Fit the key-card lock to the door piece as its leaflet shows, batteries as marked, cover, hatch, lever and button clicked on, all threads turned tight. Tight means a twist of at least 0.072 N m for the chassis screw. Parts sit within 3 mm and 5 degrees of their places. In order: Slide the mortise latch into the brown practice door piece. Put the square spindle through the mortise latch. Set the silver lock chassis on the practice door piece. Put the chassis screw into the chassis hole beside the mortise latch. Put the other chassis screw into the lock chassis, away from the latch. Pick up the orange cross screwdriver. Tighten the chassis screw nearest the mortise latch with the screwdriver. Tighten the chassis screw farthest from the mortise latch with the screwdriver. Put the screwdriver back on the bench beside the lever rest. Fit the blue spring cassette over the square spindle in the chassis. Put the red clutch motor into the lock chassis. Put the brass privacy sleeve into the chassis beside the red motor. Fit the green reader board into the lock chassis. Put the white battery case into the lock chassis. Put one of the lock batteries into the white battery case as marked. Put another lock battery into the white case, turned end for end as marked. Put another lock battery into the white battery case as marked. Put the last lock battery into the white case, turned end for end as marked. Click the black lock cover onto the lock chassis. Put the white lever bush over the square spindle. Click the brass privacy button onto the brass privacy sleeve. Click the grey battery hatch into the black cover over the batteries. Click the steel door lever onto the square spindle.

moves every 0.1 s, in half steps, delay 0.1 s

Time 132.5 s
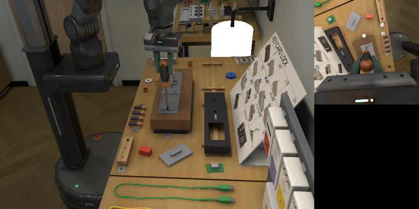C534 R493625478500600501410500545031e446521543

R500504500498618500500
R498504500498618500500
R498504500498618500500
R498504500498618500500
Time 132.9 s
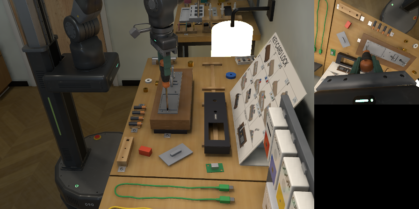C534 R494625478500600500474500597031e446522543

R498504500498610500500
R498504500498572500500
hold
hold
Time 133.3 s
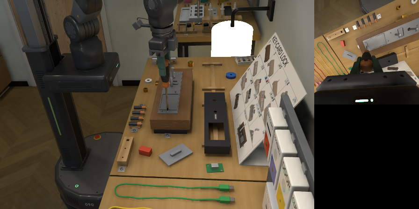C534 R493625477500600500544500590031e446522543

R498504500498502500500
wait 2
R498496502498496500500
R498488502498484500500
R498486502498446500500
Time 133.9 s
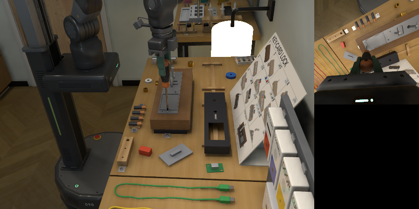C534 R493625477500600500546500589031e446521543

R498488502498408500500
R499494504500388500500
R499496504500386502500
R498498502500386502500
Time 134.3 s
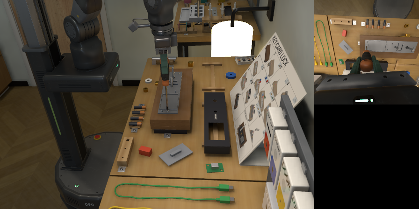C534 R493623478500600499489501599031e445521544

R498498502500386500500
R496498503500384500500
R497498505500384500500
R497498505500386500500
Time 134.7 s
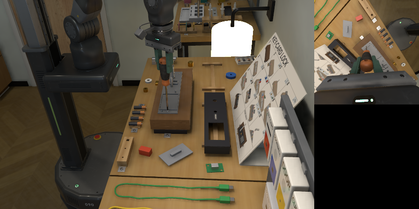C534 R493623478500600499419500558031e445521544

R498498502500386500500
R498498500500384500500
R498500500500384500500
R496498503500386500500
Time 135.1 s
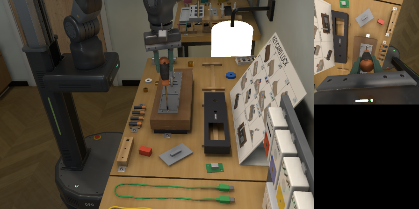C534 R493623478500600500402500478031e445521544

R496498503498386500500
R496498503498386500500
R498498502500384502500
R498498500500384502500
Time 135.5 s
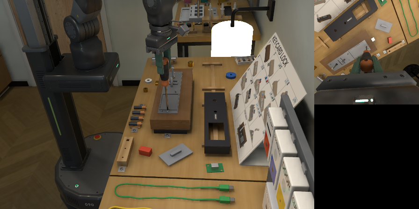C534 R493623478500600499451500413031e445521544

R500498500500386500500
R498498502500386500500
R498498502500386500500
R498498502500384500500
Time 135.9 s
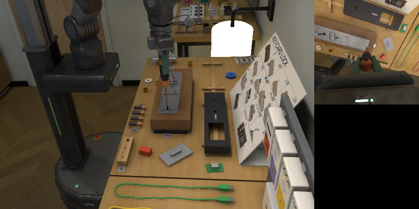C534 R493623477500600500533500406031e445521544

R500500500500392500500
R498508502498432500500
R498514502498482498500
R498508502500542498500
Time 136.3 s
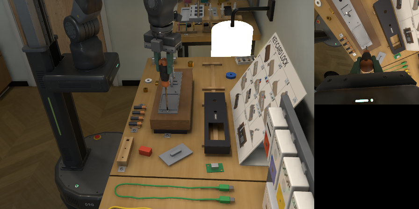C534 R493624477500600500585500448031e446521544

R498504500500590500500
R498504502500614500500
R498504502498618500500
R498504502498618500500
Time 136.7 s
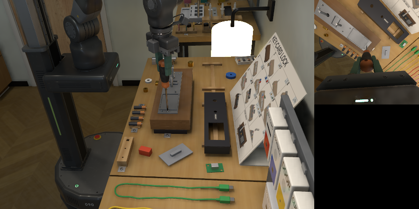C534 R493625477500600500550500414031e446521543

R498504502498618500500
R498504502498618498500
R498504502498618498500
R500504502500620500500
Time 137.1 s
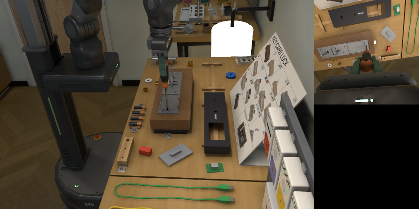C534 R493625478500600500468500405031e446521544

R500504500500620500500
R500504502498618500500
R500504502498618500500
R500504500498618500500
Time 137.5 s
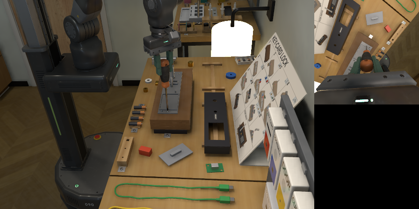C534 R493625478500600500408500462031e446521543

R500504500498618500500
R498504500498618500500
R498504500498618500500
R498504500498620500500
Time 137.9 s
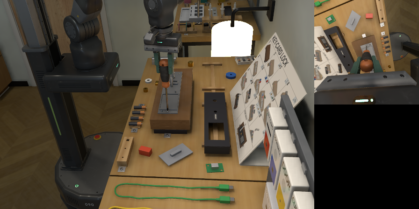C534 R493625478500600501410500544031e446522543

R500504500498620500500
R498504500498618500500
R498504500498618500500
R498504500498618500500
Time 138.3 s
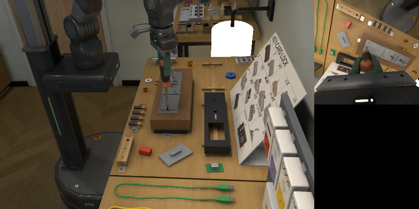C534 R494625478501600500475500597031e446521543

R498504500498610502500
R498504500498572502500
hold
hold
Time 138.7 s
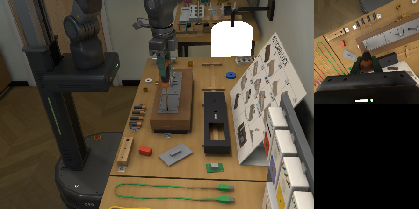C534 R494625478500600500544500590031e446522543

hold
R498496500498496500500
R498490500498484500500
R498486502498446500500
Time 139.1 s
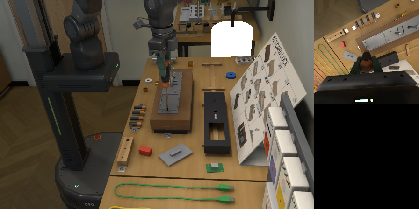C534 R494625478500600500545500589031e446521543

R499488504498408500500
R499494504500390502500
R499496504500386502500
R499498504500386500500
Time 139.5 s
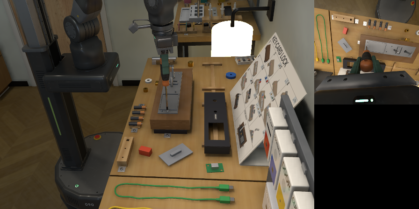C534 R494623478500600499479500598031e445521544

R497498505500386500500
R496498503500384500500
R496498503500384500500
R496498503500386500500
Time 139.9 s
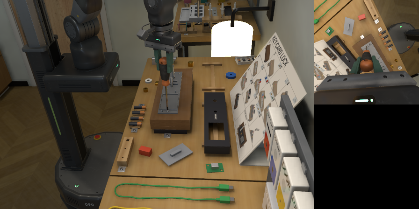C534 R493623478500600499413500549031e445521544

R496498503500386500500
R498498502500384500500
R498498502500384502500
R498498500500386502500
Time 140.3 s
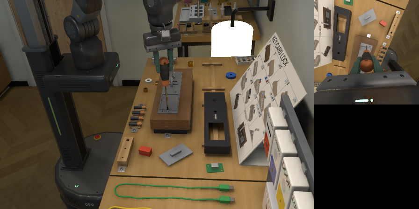C534 R493623478500600500405500468031e445521544

R496498501500386500500
R496498501500386500500
R496498503498384500500
R498498502498384500500
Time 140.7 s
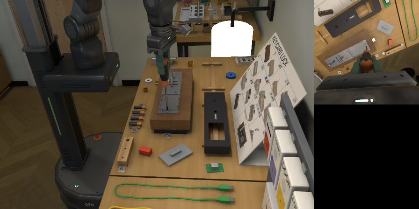C534 R493624478500600500451500413031e445521544

R498498502500386500500
R500498500500386500500
R500498500500386500500
R500498500500384500500
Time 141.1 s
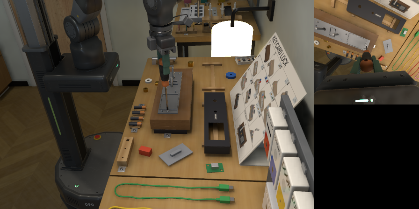C534 R493624477500600500543500410031e445521544

R498500502500392500500
R498508502500432500500
R498514502500482500500
R498510502500540500500
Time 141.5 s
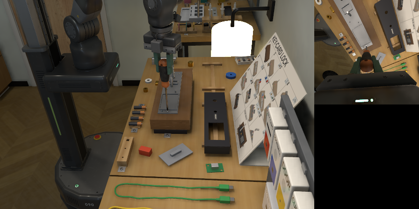C534 R493625477500600500587500451031e446521543

R496504503498584500500
R496504503498606500500
R498504502500610500500
R498504502500610500500
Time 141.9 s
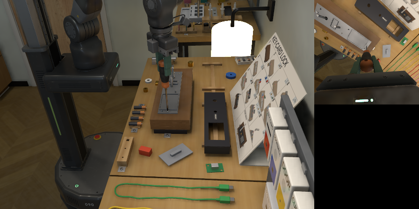C534 R493625477500600500545500411031e446521543

R499504504498610500500
R499504504498612500500
R498504502500612498500
R498504502500610498500
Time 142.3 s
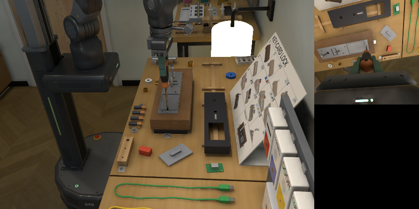C534 R493625478500600500467500406031e446521544

R500504502498610500500
R500504502498610500500
R500504502498610500500
R500506500498612498500
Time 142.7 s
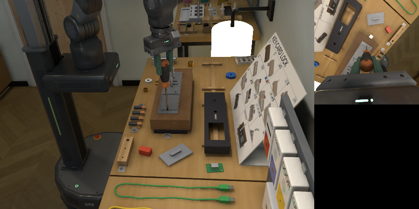C534 R493625478500600500414500448031e446521544

R500506500498612500500
R500506500498610500500
R500506500498610500500
R498506500498610500500
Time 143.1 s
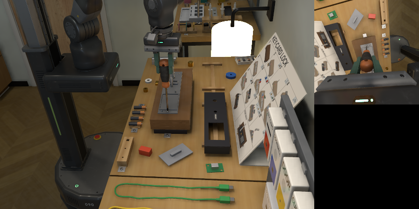C534 R493625478500600500406500535031e446522543

R498506500498608500500
R498506500498596500500
R498506500498582500500
R498506500498574500500
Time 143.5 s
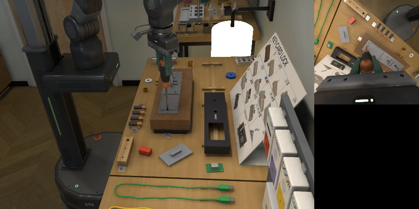C534 R494625478501600500452500588031e446521543

R498506500498568500500
R498506500498544502500
R498506500498520502500
hold
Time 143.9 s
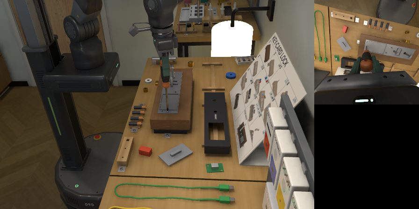C534 R494625478501600500486500599031e446521543

hold
R498502500498498500500
R498498500498492500500
R498490500498492500500
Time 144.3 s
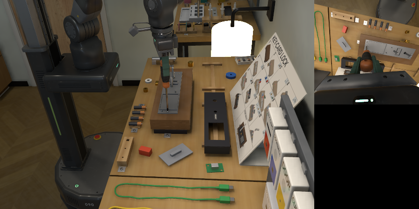C534 R494625478501600500485500599031e446521543

R498482502
R499478506498498500500
R502478514500492500500
R508480533500474498500
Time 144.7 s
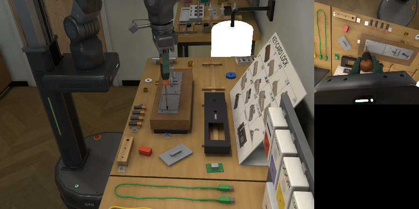C534 R494623478500600499482501598031e445521545

R512482559499454496500
R519488588497432494500
R524494609495414493500
R526500621495404493500
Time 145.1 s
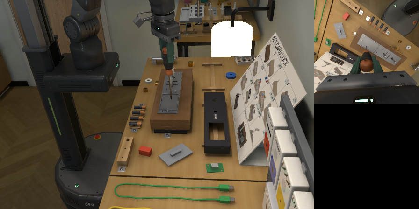C534 R497620492504600499444503583031e442517552

R527504625493402493500
R529504625490400491500
R529504625490400491500
R529504625489400494500
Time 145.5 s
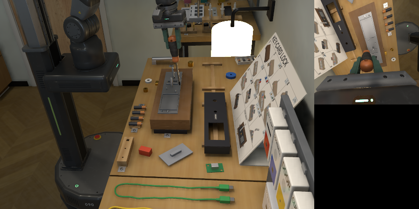C534 R503620515510599497406510533031e436512565

R529506625485400494500
R529506625485400494500
R527506623483402495500
R528516619483404495500
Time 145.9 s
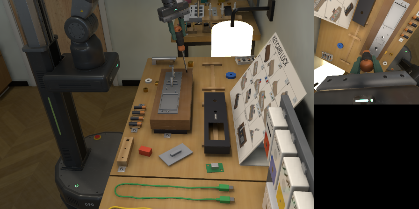C534 R511622545517598496413513452031e431510575

R527528615481408495500
R525546603483418495500
R521560592483430495500
R517564568487446496500
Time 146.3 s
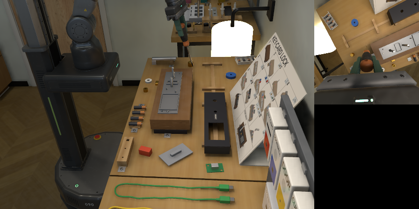C534 R516629568523597495460505409031e433511581

R512558547491462497500
R506542521496480499500
R501524508
hold
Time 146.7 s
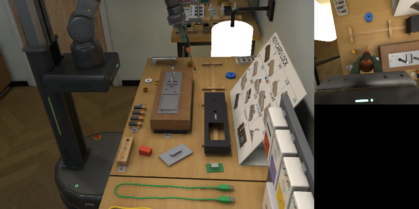C534 R519640577526597495483499401031e443514586

R498502498500500500500
hold
hold
R496502501500500500507
R492508501
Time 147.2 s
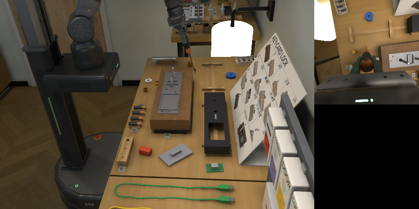C534 R518641576526597495483500401031e444514586

R486512502502500500500
R480512503502500502500
R466514504501500506500
R457518507502500510500
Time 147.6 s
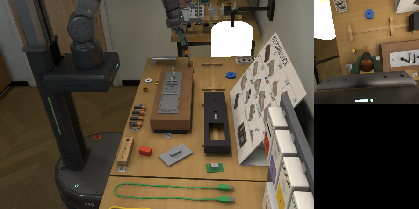C534 R516644577525597496483500401031e445514586

R442528508502500514500
R439538510503500516500
R437546511503500518500
R441552510503500518507
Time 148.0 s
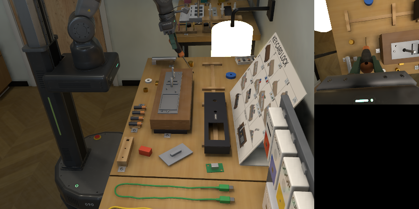C534 R507648578519598497483500401032e444514587

R442556508503500518500
R446560507503500518500
R457562507503500516500
R464562506502500512500
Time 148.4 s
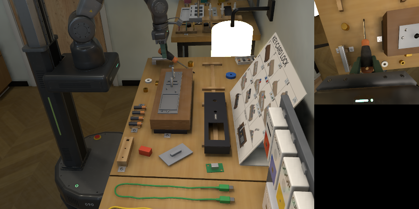C534 R494661581506600499483500401032e453518590

R472558505
R478552504500500502500
R484546503
R488540500
